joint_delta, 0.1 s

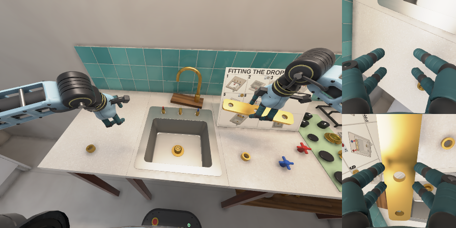R joints 77 67 -65 111 -102 94 54, 496 -315 1077, 27 -3 -96, -94 23 -27, 44, tips 18 -29 131, 19 31 130, -19 31 130, -19 -30 131. L joints 101 74 -97 134 -110 78 -101, 452 246 1060, 46 3 -89, -84 -30 -44, 44, tips 19 30 131, 19 -30 131, -19 -30 131, -19 30 131. Torso joints 746. Base. Head 4 49. Camera 130 -2 1444, 66 5 -75, 8 -100 -1

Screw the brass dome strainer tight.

R505488499500497509509485t500516496i500474491m500479494r500520495 L498512499498501491488501i500500500m500500500r500500500 B507529542
